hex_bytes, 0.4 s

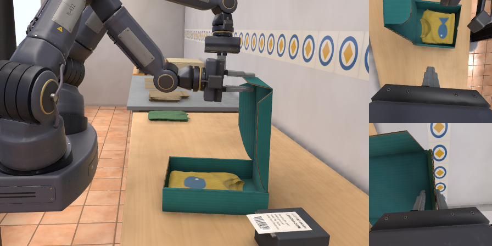R 180 130 974, 100 2 -2, 2 -100 0, 26. L 122 137 1173, -1 98 -18, -100 0 3, 0. Base. Camera 458, 1 25 97, 100 -3 0

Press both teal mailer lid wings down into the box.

7F08527FEB7D7E67FBB168047FD801800800800FFF800800800
